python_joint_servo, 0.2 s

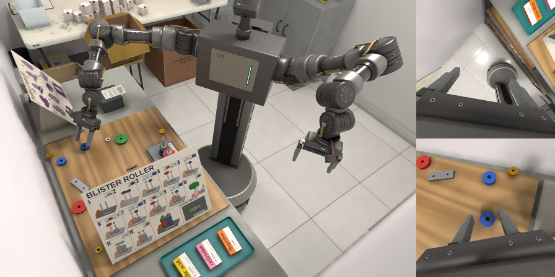R joints 99 71 -122 99 -36 -17 -64, 577 -534 60, 57 -5 -82, -8 -100 0, 54. L joints -29 140 32 103 -69 38 137, 479 414 315, 0 0 -100, 0 -100 0, 110. Torso joints 735. Base. Camera 1188 245 1090, -63 -19 -75, -37 92 8
right.servo_j([1.735, 1.245, -2.125, 1.722, -0.627, -0.305, -1.119])
right.gripper.move(0.054)
left.servo_j([-0.513, 2.444, 0.552, 1.803, -1.212, 0.671, 2.395])
left.gripper.move(0.110)
torso.move(0.735)
base.move(0.000, 0.000, 0.000)

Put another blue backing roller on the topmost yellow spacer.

right.servo_j([1.712, 1.236, -2.127, 1.707, -0.600, -0.303, -1.129])
left.servo_j([-0.514, 2.445, 0.552, 1.802, -1.212, 0.671, 2.396])
